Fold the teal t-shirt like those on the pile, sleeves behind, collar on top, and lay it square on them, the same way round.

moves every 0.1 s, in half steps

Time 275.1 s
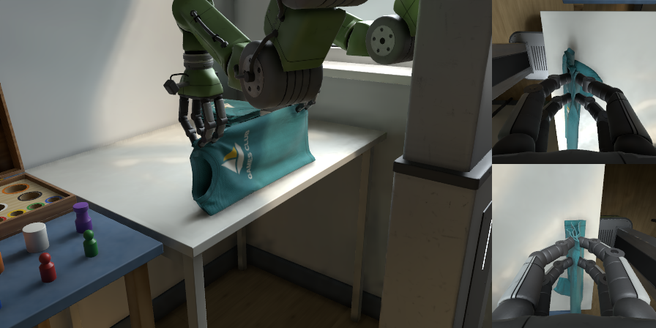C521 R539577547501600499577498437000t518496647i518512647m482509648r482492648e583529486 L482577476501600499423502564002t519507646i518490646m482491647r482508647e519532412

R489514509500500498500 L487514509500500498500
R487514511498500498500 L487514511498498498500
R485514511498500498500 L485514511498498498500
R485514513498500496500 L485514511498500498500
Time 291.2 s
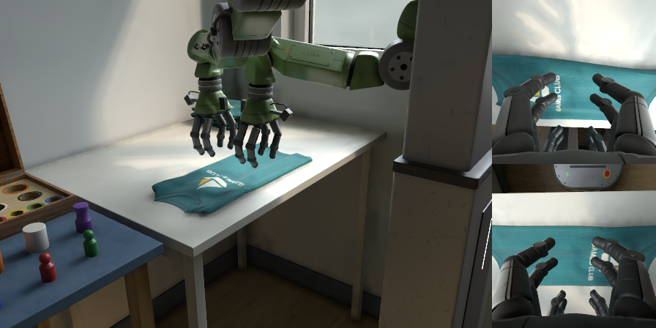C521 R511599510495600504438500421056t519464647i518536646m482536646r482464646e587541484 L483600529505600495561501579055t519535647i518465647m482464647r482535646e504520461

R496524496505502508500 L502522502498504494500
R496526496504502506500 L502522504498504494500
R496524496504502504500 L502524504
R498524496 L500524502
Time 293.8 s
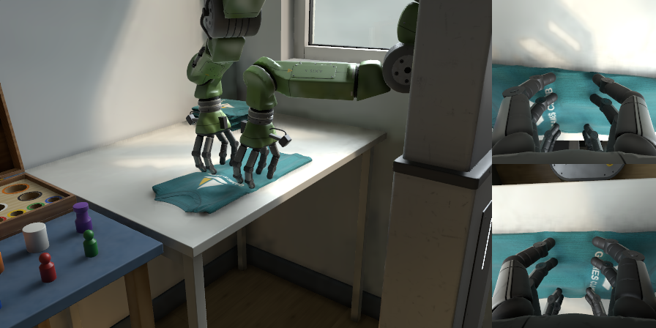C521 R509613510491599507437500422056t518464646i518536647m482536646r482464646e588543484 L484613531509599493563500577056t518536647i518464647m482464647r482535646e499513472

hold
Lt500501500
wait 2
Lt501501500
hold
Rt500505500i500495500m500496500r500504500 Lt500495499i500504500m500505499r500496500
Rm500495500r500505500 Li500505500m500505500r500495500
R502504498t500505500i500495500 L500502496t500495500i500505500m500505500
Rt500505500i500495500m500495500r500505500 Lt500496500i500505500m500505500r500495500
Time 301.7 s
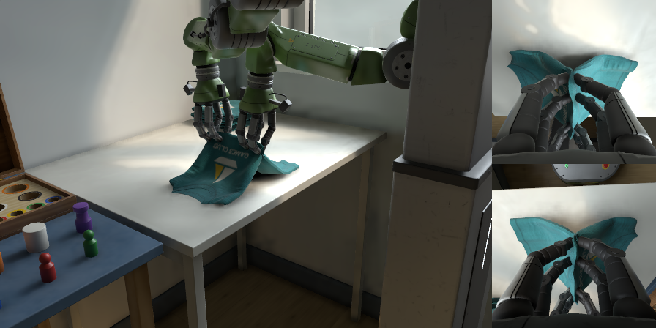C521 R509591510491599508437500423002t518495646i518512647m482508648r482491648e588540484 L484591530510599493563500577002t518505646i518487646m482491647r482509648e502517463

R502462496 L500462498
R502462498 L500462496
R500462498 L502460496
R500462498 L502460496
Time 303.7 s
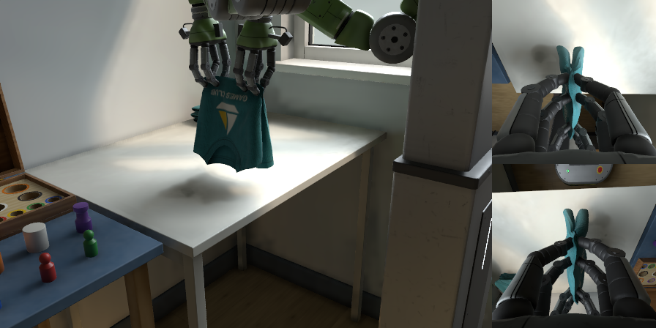C521 R509556510491599508437500423002t518495646i518512647m482508648r482491648e581528486 L484556530510599493563500578002t518505646i518487646m482491647r482509648e502504462

R502480498 L502478498
R500482498 L502482498
R500484498 L500484498
L500490496
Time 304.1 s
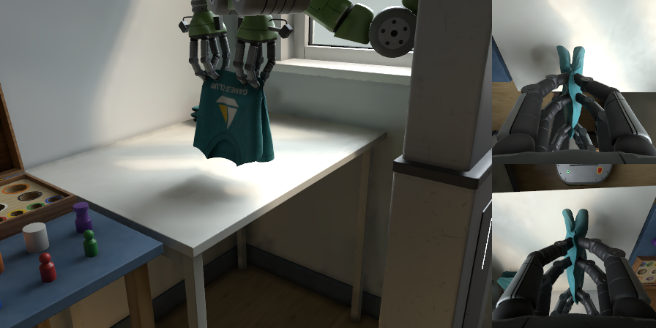C521 R509552510491599508437500423002t518495646i518512647m482508648r482491648e581525486 L484552530510599493563500577002t518505646i518487646m482491647r482509648e502502463

Re512476495
hold
hold
hold
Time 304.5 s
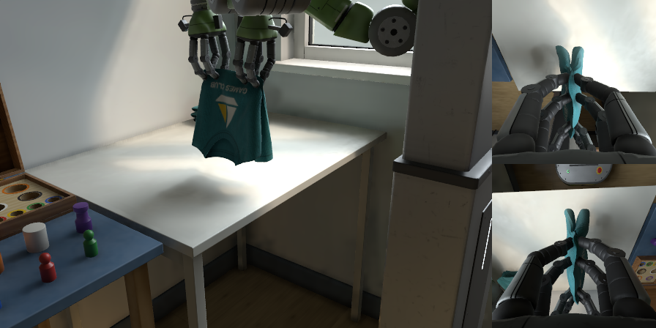C521 R509552510491599508437500423002t518495646i518512647m482508648r482491648e581524486 L484552530510599492563500577002t518505646i518487646m482491647r482509648e502501463

hold
hold
hold
hold
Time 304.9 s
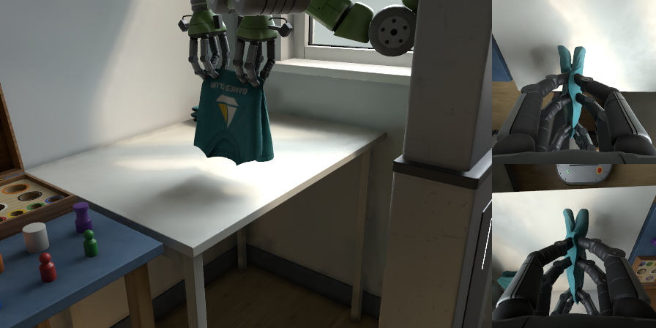C521 R509552510491599508437500423002t518495646i518512647m482508648r482491648e581524486 L484552530510599492563500577002t518505646i518487646m482491647r482509648e502501463

hold
hold
hold
hold
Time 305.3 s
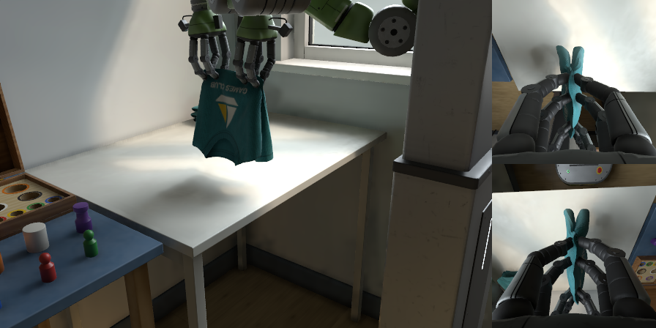C521 R509552510491599508437500423002t518495646i518512647m482508648r482491648e581524486 L484552530510599492563500577002t518505646i518487646m482491647r482509648e502501463

hold
hold
hold
R504498500500496500500 L500498496500496500500
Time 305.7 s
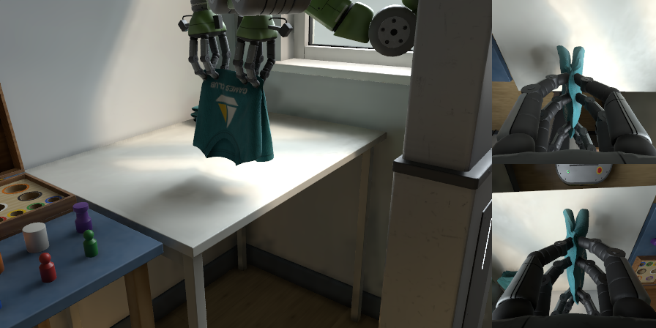C521 R509552510491599508437500423002t518495646i518512647m482508648r482491648e581524486 L484552530510599492563500577002t518505646i518487646m482491647r482509648e502501463

R506498504502490500500 L498498496502490500500
R507498508502486500500 L496498494502486500500
R507498508502484500500e504490500 L496498494502484498500
R507498510502482498500 L496498494502482498500
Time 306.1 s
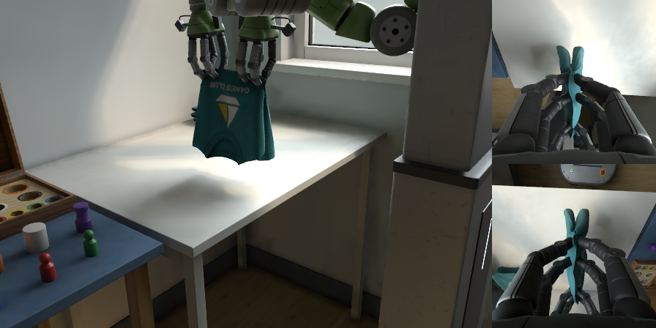C521 R510552511490599508444501417002t518495646i518512647m482508648r482491648e582524486 L483551530511599494556499583002t518505646i518487646m482491647r482509648e502503462

R507498512502480498500 L495498492502482498500
R509500513504480498500 L495500490502480500500
R507496516504478500500 L495498490504478500500
R507496516504476500500 L497498490504476498500
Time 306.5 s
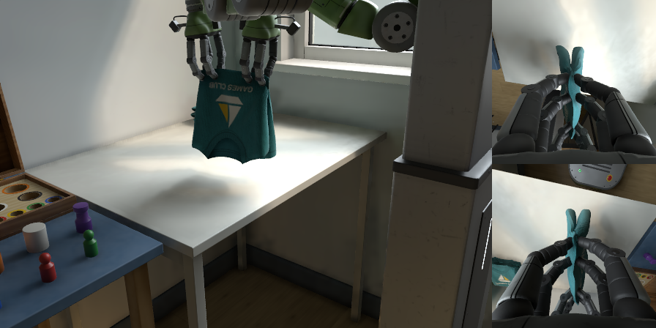C521 R511551515491599508457503410002t519495646i518512647m482508648r482491648e583522485 L482551529512599498543497590002t518505646i518487646m482491647r482509648e501505459

R507498518504476500500 L497498490504474498500
R509500517504474498500 L497498492504474498500
R507498520506474498500 L499498490504474498500
R507498520506474500500 L499496490504474500500
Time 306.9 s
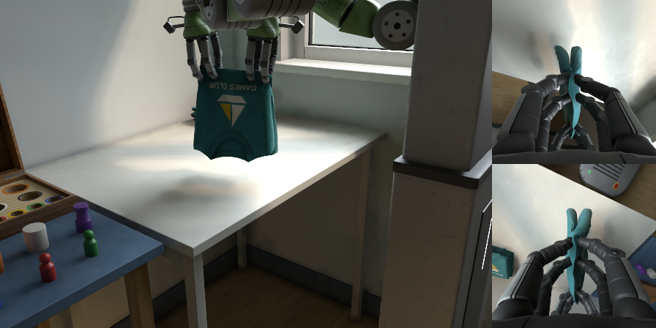C521 R513551519490599509474506404002t519495646i518512647m482508648r482491648e583522485 L481551527514599503526493596002t517505646i518487646m482491647r482509648e501508456

R505498520506472500500 L501498490506472500500
R507498522506472500500 L501498490506472500500
R505498522508472499500 L503498488506472500500
R505498522508472499500 L503498490506472500500
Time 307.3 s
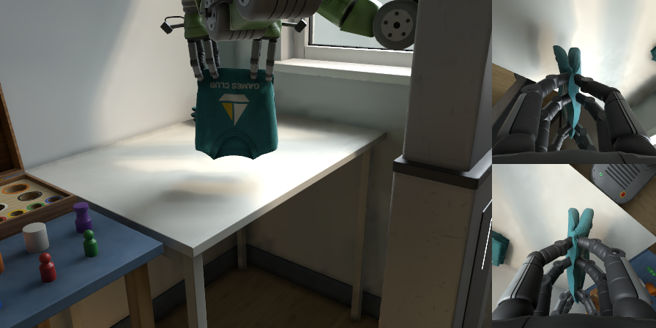C521 R514551524488599511494511401002t519495646i518512647m482508648r482491648e584521485 L481551526512599510506489599002t517505646i518487646m482491647r482509648e502513452

R505498522506472500500 L505500490506470500500
R504498524506472500500 L505500492506470500500
R503500522508472499500 L507498492506472500500
R503498522508472501500e504492498 L507498492508472501500
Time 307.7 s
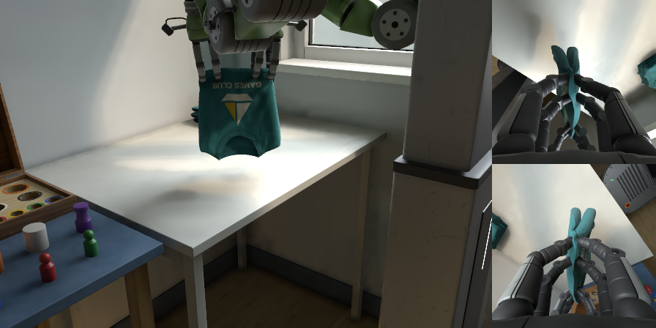C521 R514551529486598513515515402001t519495646i518512647m482508648r482491648e584521485 L482551525510598517485485598002t517505646i518487646m482491647r482509648e504518448

R503498522508472501500e504494496 L509500491508472501500
R501498522508472503500e502496498 L511500491508474501500
R501500522508474503500 L512498493508474501500
R501498522508474503500 L510496493508474503500
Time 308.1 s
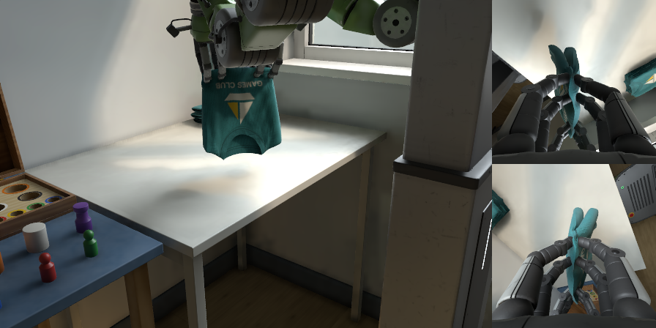C521 R515551534482597515533521408001t519495646i518512647m482508648r482491648e584520484 L484551524505597524467479592002t517505646i518487646m482491647r482509648e507523444

R499498522508474503500 L512500493506474504500
R499498520508476503500 L512500495506476504500
R499498520508476503500 L514500495508476503500
R501498518508476505500 L514498495508476503500
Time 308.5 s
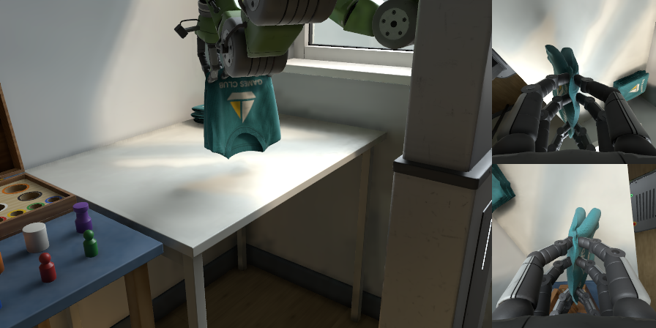C521 R514551539476596516549526417001t520495646i518512647m482508648r482491648e584521484 L486551523497596529452473583002t516505646i518487646m482491647r482509648e510526440

R501498516508478505500 L514500495506478504500
R501498516508480505500 L514498497506480504500
R499498516508480505500 L514500497506480506500
R499500514506482506500 L512500499506480506500
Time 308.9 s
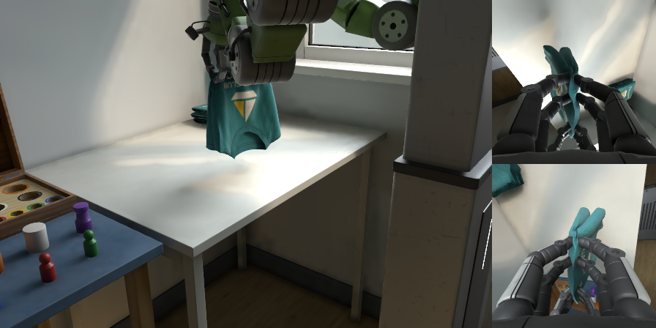C521 R514551543470594518560533427001t520495646i518512647m482508648r482491648e585522484 L489551523489594533441468574002t516505646i518488646m482492647r482509648e513529437

R499500512506484504500 L512498499506482504500
R501498510504488504500 L512498499506484504500
R500498506502490504500 L512498499504486504500
R500498500502494502500e494516504 L508498497502492504500m500547462e504500500
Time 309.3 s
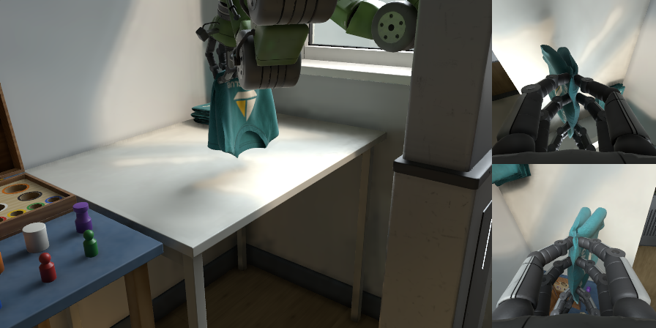C521 R514551546466592517565536433001t520495646i518512647m482508648r482491648e584522484 L491551523483592534433463565001t516505646i518488646m482492647r482509648e515530436

R500498498 L504498498502496502500
L500500496
hold
hold
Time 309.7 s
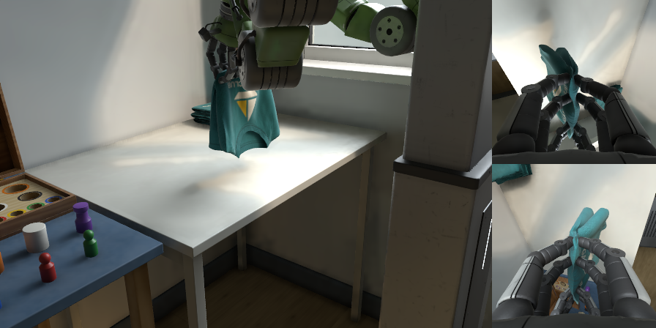C521 R513551546466592517566537434001t520495646i518512647m482508648r482491648e584524484 L491551523481592535433462564001t516505646i518488646m482492647r482509648e516531435

hold
R500498502502496502500 L504498498502498500500
R501498508504488504500 L508498499502492502500
R501500512504484504500 L510500499502490504500
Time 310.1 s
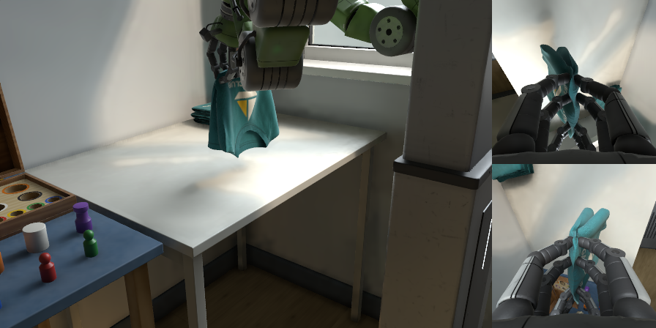C521 R513551547464592517568538437001t520495646i518512647m482508648r482491648e584525484 L492551523480592535432462562001t516505646i518488646m482492647r482509648e516531435

R501500508504486504500 L508500499502490504500
R502498506 L506498500502492502500
R500498498500500500500 L500498498500500500500
hold
